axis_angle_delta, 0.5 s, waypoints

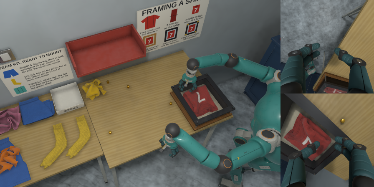R 614 18 156, -1 1 -100, 100 3 -1, 38, tips 0 -28 146, 12 28 147, -12 27 147. L 575 471 156, 0 0 -100, 94 -34 0, 38, tips 0 28 146, 12 -27 147, -12 -27 147. Base. Camera 491 1071 1491, 23 -54 -81, -91 -41 1

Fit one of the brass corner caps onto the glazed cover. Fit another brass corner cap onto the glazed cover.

right position: 0.0 0.1 0.0; rotation: -0.97 0.21 0.09 0.1; thumb: 0.0 0.0 0.0; index: 0.0 0.0 0.0; middle: 0.0 0.0 0.0
left position: 0.0 0.1 -0.1; rotation: -0.99 -0.14 0.04 0.1; thumb: 0.0 0.0 0.0; index: 0.0 0.0 0.0; middle: 0.0 -0.1 0.0
base: 1.2 8.5 -6.7
